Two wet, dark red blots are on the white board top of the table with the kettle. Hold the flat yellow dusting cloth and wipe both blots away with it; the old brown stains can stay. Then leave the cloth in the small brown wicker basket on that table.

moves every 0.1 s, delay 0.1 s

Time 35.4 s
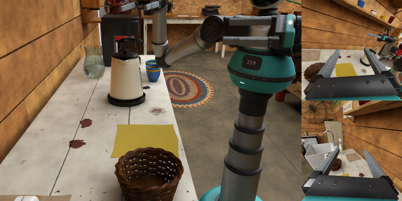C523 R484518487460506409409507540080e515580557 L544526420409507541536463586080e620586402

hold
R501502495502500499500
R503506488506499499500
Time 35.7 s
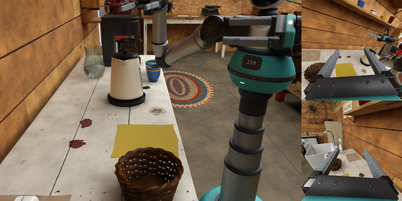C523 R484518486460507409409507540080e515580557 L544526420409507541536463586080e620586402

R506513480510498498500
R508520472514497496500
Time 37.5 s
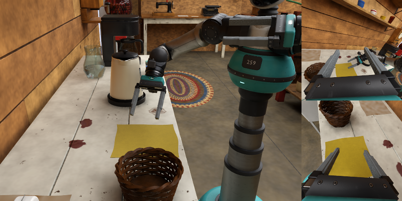C523 R493605456479569431404500529080e516574564 L544526420409507541535463586080e620586402

R501516500
R500507499501500500500
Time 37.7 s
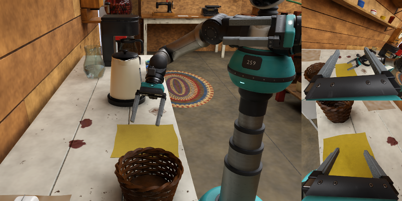C523 R493611456479570432404500529080e517576563 L544526420409507541536463586080e620586402

hold
hold
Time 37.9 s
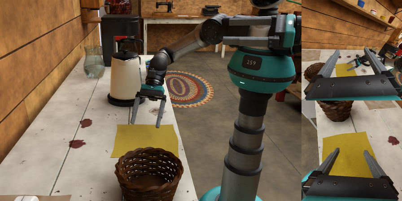C523 R493612456479571432404500529080e518577563 L544526420409507541536463586080e620586402

R500501500
R500508500
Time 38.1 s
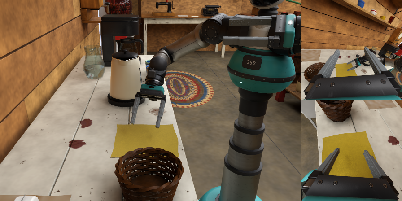C523 R493612456479571432404500529080e517577563 L544526420409507541536463586080e620586402

R500517501
R500523501
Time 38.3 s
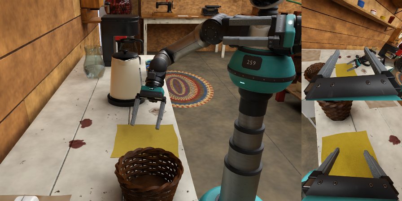C523 R493614456479571432404500529080e518578563 L544526420409507541536463586080e620586402

R501525500
R501521500
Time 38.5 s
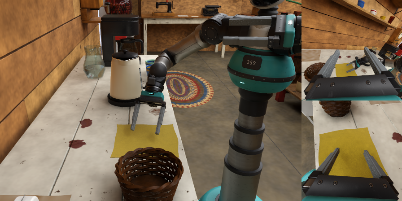C523 R493619456479571432404500529080e520580563 L544526420409507541536463586080e620586402

R500515501
hold
